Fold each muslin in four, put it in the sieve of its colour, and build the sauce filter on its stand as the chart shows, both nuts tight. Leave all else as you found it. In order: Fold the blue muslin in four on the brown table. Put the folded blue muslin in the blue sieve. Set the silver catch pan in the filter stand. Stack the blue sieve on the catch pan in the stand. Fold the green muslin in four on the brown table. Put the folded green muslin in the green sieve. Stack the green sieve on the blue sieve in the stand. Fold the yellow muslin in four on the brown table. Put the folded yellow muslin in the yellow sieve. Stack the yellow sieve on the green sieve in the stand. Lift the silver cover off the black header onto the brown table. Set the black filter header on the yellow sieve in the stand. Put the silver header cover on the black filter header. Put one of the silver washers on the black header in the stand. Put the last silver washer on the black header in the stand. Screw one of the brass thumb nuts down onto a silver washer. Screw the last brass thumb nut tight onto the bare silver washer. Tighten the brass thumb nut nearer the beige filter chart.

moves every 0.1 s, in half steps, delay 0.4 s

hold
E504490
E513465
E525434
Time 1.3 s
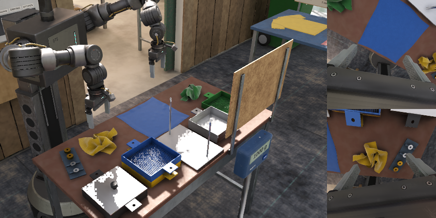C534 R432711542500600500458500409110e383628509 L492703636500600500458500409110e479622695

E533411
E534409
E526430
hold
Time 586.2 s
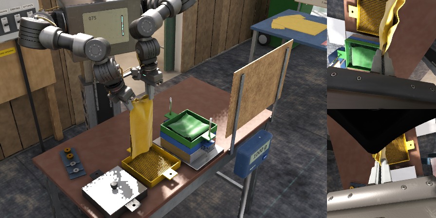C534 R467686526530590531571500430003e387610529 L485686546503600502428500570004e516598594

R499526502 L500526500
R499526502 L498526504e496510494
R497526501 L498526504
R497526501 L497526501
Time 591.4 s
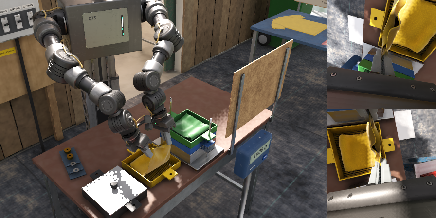C534 R486729507547587516569475433003e405643532 L504729526527596492431525568004e504635583

R488474512 L488476512503500504500
R488474512503500504500 L489474513503500504500
R488474512503500504500 L488474512502500505500
R488474512503500504500 L487474514e511474505
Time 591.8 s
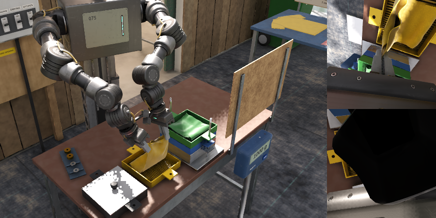C534 R484724509546587516570476432003e401639530 L502724529526596493431524568004e507631584

R487474514504500502500 L487476514502500505500e506468505
R487476514504500502500 L487476514e504466506
R485476513503500504500 L488474512502500505500e506472505
R487476514503500504500 L487476514502500505500e508474506
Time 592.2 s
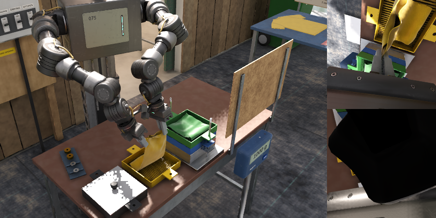C534 R481719512544588518570479432003e398635529 L500719531523597494430521568004e509627584

R489476514503500504500 L489476514502500505500e511482505
R489476514505500504500 L487476514503500504500e508484506
R487474514505500504500 L487476514502500505500e508480506
R485476513505500504500 L487476514504500506500
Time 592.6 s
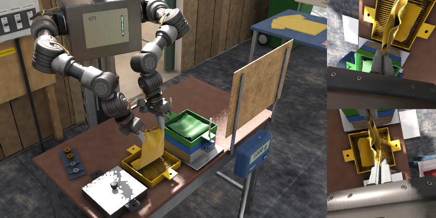C534 R478714514542588520570482431003e395631528 L497714533520598495429518568004e510621585

R485476513505498504500 L487476514504500506500
R487476514505498504500 L485476513505502504500e499474506
R487476514505500504500 L484476514505502504500e497468507
R486478515505500504500 L484478514505500504500
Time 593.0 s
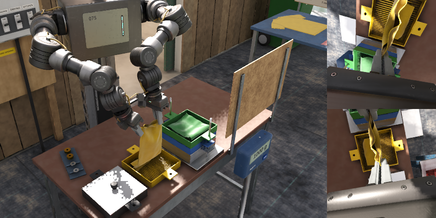C534 R476709517540589522571485431003e393627528 L495710536517598496429515569004e512617587

R484476514505500504500 L484478514504500506500
R483476516506500505500 L486478515504500506500
R485478517506500505500 L486476515504500506500
R485476517506500505500 L485474517505500507500
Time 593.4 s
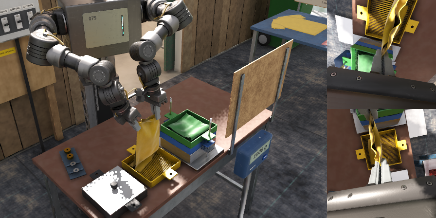C534 R473705519537590524571489431003e391624528 L492705539513599498429511570004e512612588

R485476517505500507500e496478503 L483476516505500509500
R483482516505500507500e495480502 L482482518505500509500
R482490518e491486500 L482490518e504484506
R483496516504500502500e484494497 L484496514503500504500e496482505
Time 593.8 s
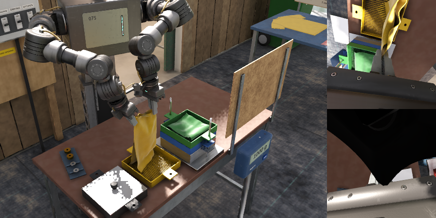C534 R470700522534590528571494430003e389621528 L489701542510600501429506570004e513609589

R488498512 L486498511e494484504
R490500506502500501500 L492500507
hold
L502500501
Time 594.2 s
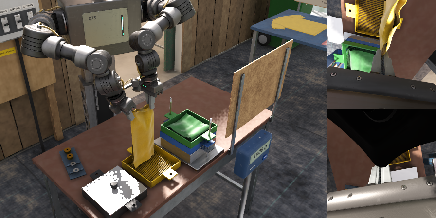C534 R467697526531590530572499430003e388617528 L486697545504600504428501570004e515606590

hold
hold
hold
R499498502
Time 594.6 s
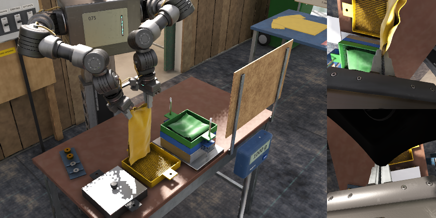C534 R465696527531590531572500430003e386617527 L484697547504600504428500570004e514604591

hold
hold
hold
R500500500
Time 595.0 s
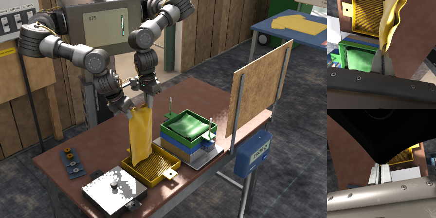C534 R465696527530590531572500430003e386617527 L484697547504600504428500570004e514604591

hold
hold
hold
hold
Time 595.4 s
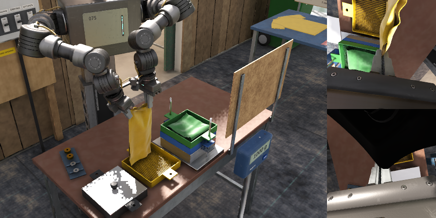C534 R465696527530590531572500430003e386617527 L484697547504600504428500570004e514604591

hold
hold
hold
hold
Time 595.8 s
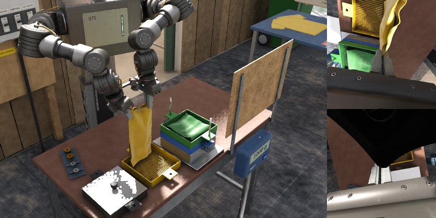C534 R465696527530590531572500430003e386617527 L484697547504600504428500570004e514604591

hold
hold
R499500502 L499500502
R498502504 L496500503
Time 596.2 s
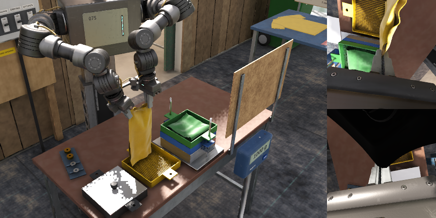C534 R465696527530590531572500430003e386617527 L484697547504600504428500570004e514604591

R495502506 L495500506
R494502508 L492502507
R494500508 L492502507498500499500
R495502506 L492502507
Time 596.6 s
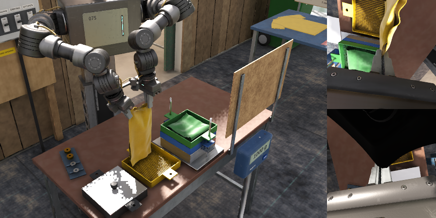C534 R465696527530590531572500430003e386617527 L484697547504600504428500570004e514604591

R495502506 L495500506
hold
R498500504 L499500502
hold
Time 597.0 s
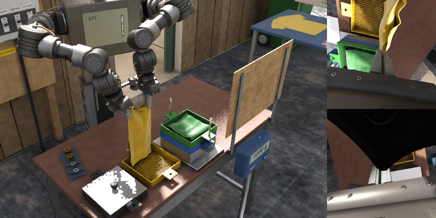C534 R464697529530590531572500430003e384617527 L483697548504600504428500570004e515605591

hold
hold
R501502498 L502504501499500502500
R503506495 L505508498
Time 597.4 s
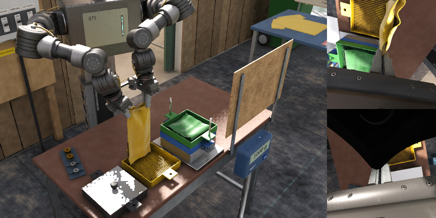C534 R463697529530590531572500430003e384617527 L482697548504600503428501570004e515604591

R506508492499500497500 L510510494500500500500
R512508490497500496500 L512508490
R513508486495500496500 L512508488499500497500
R516506486495500496500 L513506486496500494500
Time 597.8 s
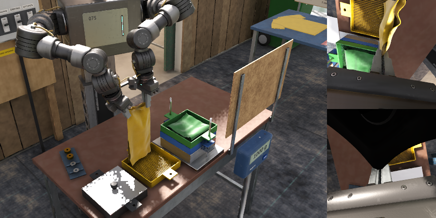C534 R463697529530590531572500430003e384618527 L482697548504600503428501570004e515605591

R516506486495500496500 L516506486496500494500
R516506486495500496500 L516504486496500494500
R514508485495500496500 L517506484496500494500
R514508485495500496500 L514508485496500494500
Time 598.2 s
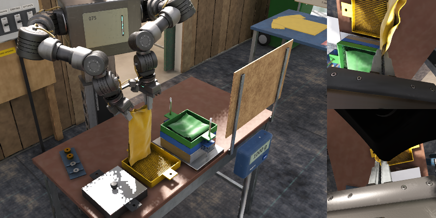C534 R465699527532590530572498430003e385619527 L484699547504600503428501570004e515606591

R514508485495500496500 L514508485496500494500
R515508487495500496500 L513508486496500494500
R515510487494500495500 L515510487496500494500
R515510487494500495500 L515512487496500494500
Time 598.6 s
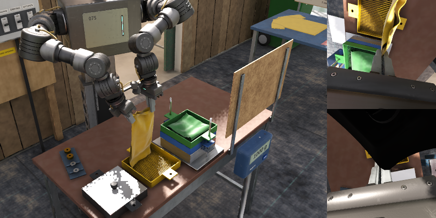C534 R468700524535590527572494431003e386620527 L487700544509600501428506570004e514607590

R513512486495500496500 L512512488495500496500
R512512488497500496500 L511512487495500496500
R510514489497502496500 L512514488497500496500
R512512490497500496500 L512514488497500496500
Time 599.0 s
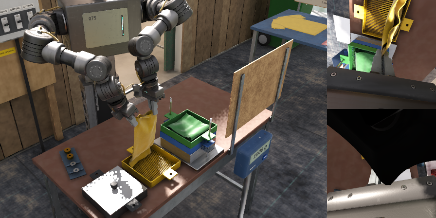C534 R471702522537589525572489431003e388622527 L490702541513599499429510569004e512608589

R512514490497500496500 L512514490497500496500
R512514490497500496500 L509514491
R508514493 L508514493
R505510494 L507510495498500499500
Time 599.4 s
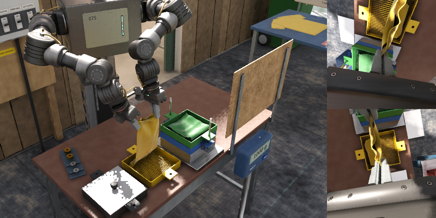C534 R474705519540589522571486431003e389624527 L492705538516599496429514569004e511610588

R504504497498500499500
hold
hold
hold
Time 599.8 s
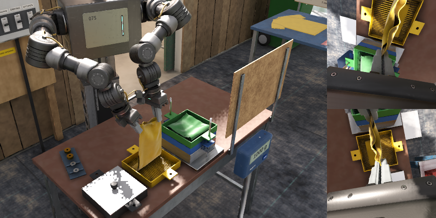C534 R476707517542588521571483431003e391627527 L494708536517598495429516569004e511612587

hold
L500500500
R500500500
hold
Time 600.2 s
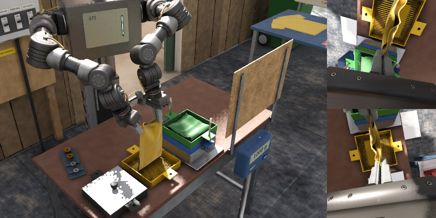C534 R476708517542589520571482431003e391627527 L495708536518598494429517569004e511613587

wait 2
R504504497 L504504497499500497500
R507510495 L505510494
R512518490499500497500 L510516489499500497500
R513522486497500496500 L513520486499500497500
R513524486 L514524485498500495500
R514524485496502498500 L514524485498500495500
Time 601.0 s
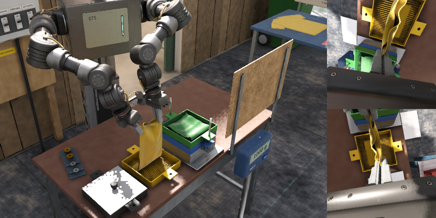C534 R476708517542588520571482431003e392627527 L495709536518598494429517569004e511613587

R514524485496502498500 L513524486498500495500
R515524487497500496500 L515524487497500496500
R515524487497500496500 L515526487497500496500
R513526486 L515524487
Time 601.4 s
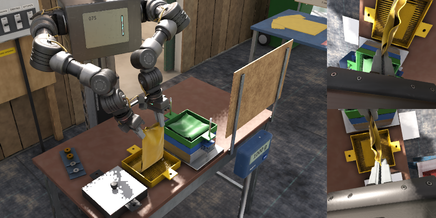C534 R479712514543588520571481432003e394630528 L497712533520598494430519569004e509616586

R513526486496500498500 L512526488499498497500
R512526488 L512526488500500496500
R512526488497500496500 L513526486498500495500
R512526490 L511526487e497536496
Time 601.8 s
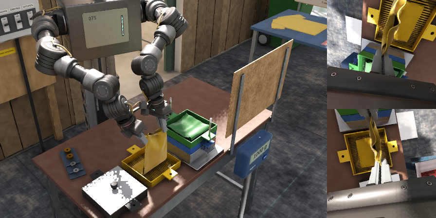C534 R482717511545588518570478432003e398634529 L500717531523597492430522568004e508621585

R512526490 L512526490499500497500e499540497
R512526490498500499500 L511528492e496542498
R512528490 L512528490499500497500e488530497
R509528491496500498500 L509528491499498497500e486530497
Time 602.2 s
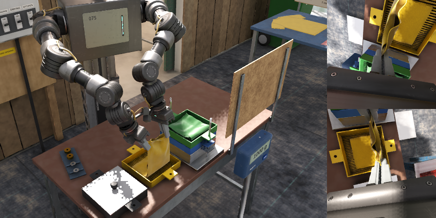C534 R484722509546587517570477432003e402639531 L503723528526596492431524568004e505626584

R505526494 L505524494
R504516495 L503516495499500497500
R504506497 L502508496
hold
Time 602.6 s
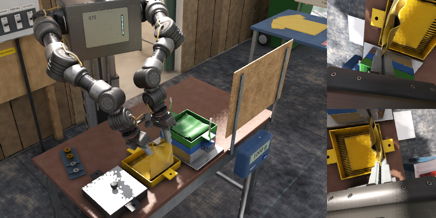C534 R486728507546587516570475432003e406643533 L505728526527596492431525568004e504633583

R500500500
hold
hold
R496504505502500501500 L496502505502500501500
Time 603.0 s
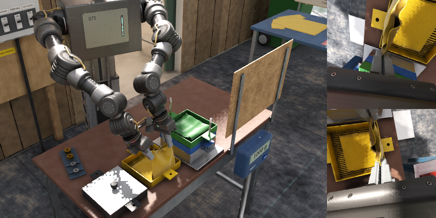C534 R487731506547587515569474433003e408646534 L506732525528596492431526568004e502637583

R491508509504500502500 L493506510504498502500
R486514515505500504500 L488512516507498503500
R481516517505500504500 L482516518509498504500
R479520521505500504500 L479518521507500503500
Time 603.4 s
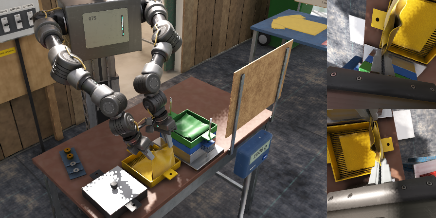C534 R487732506547587515569474433003e408646534 L506732525528596491431527568004e502637583

R479520521505500504500 L479520521506500501500
R481520520 L481520522506500501500
R481520520504500502500 L481522522
R481520520504500502500 L481520520504498500500
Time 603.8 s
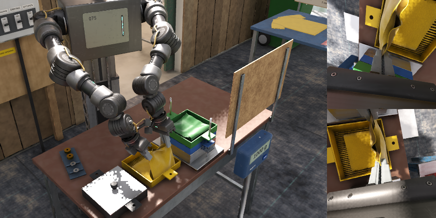C534 R485734509545588518570478432003e407647534 L503734528526596496430522568004e501639582

R482522518 L482522518504498500500
R483524516501500503500 L483524516504500500500
R483524516503500504500e492506498 L485524517504500500500
R485524517e492506498 L485526517504500502500
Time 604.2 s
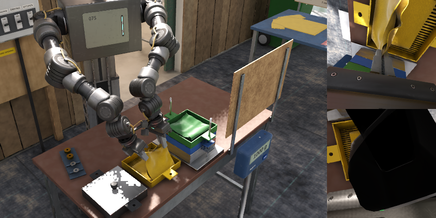C534 R481739513543588520570481431003e403649532 L499738532526597500430519568004e500641582

R486524515504500502500 L486526515504500502500
R486528515 L487528514504500502500
R487530514501500503500 L487528514504500502500
R488530512501500503500 L488528512
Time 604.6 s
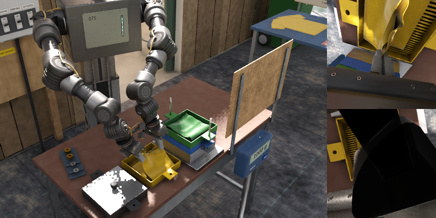C534 R477743516541588521571484431003e401651532 L496743535526597503429517569004e498645582

R491530509 L490528511502500501500
R491530509 L491532509
R491530509 L492530507
R493524505 L493526505
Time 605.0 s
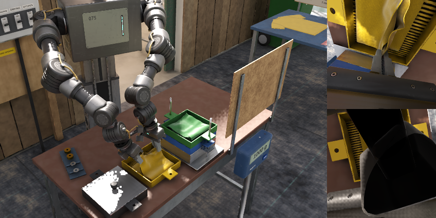C534 R475749519540589522571485431003e399654532 L494749538524597505429514569004e496649583

R496520503 L496518505
L499510502
hold
R500500500
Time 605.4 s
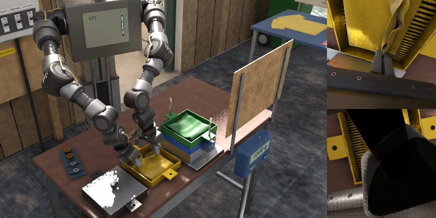C534 R473755520540589523571486431003e399658532 L492755540524597506429513569004e494654583

hold
hold
R502498501500500500512 L499500502500500500511
R502496501500500500519 L499500502500500500518
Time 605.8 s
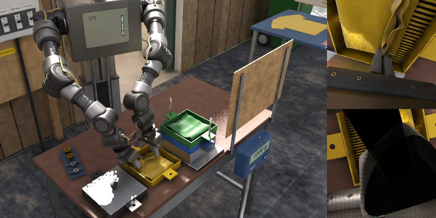C534 R473757521540589523571486431003e399660533 L491757540524597506429514569004e493656584

R502496501 L499498502
R499496502500500500520 L498498504498500499521
R498496504 L496496503
L496496503
R499498502
